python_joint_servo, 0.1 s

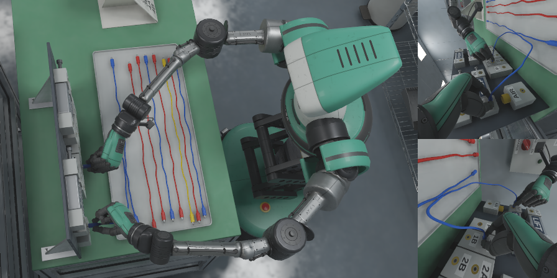R joints 107 10 -87 55 89 -32 -66, 769 74 108, 82 2 -57, -3 100 0, 0, tips 15 37 124, 16 58 126, 7 45 63, -10 43 56, -22 41 51. L joints 119 43 -96 52 137 -51 -114, 771 264 185, 82 -3 -57, 3 100 0, 0, tips 15 -36 124, 17 -57 126, 7 -45 63, -11 -43 56, -22 -42 51. Torso joints 157. Base. Camera 720 570 1592, -19 -33 -93, -97 20 13
right.servo_j([1.862, 0.179, -1.510, 0.958, 1.552, -0.555, -1.151])
right.gripper.move(0.000)
right.move_thumb(0.015, 0.037, 0.124)
right.move_index(0.016, 0.058, 0.126)
right.move_middle(0.007, 0.045, 0.063)
right.move_ring(-0.010, 0.043, 0.056)
right.move_little(-0.022, 0.041, 0.051)
left.servo_j([2.080, 0.749, -1.671, 0.915, 2.395, -0.888, -1.983])
left.gripper.move(0.000)
left.move_thumb(0.015, -0.036, 0.124)
left.move_index(0.017, -0.057, 0.126)
left.move_middle(0.007, -0.045, 0.063)
left.move_ring(-0.011, -0.043, 0.056)
left.move_little(-0.022, -0.042, 0.051)
torso.move(0.157)
base.move(0.000, 0.000, 0.000)

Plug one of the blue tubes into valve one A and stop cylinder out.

right.servo_j([1.864, 0.184, -1.514, 0.968, 1.539, -0.553, -1.135])
right.move_thumb(0.015, 0.036, 0.124)
right.move_index(0.016, 0.059, 0.126)
right.move_ring(-0.010, 0.043, 0.057)
right.move_little(-0.021, 0.042, 0.051)
left.servo_j([2.082, 0.753, -1.672, 0.927, 2.389, -0.881, -1.975])
left.move_thumb(0.015, -0.035, 0.124)
left.move_index(0.018, -0.057, 0.126)
left.move_middle(0.007, -0.045, 0.064)
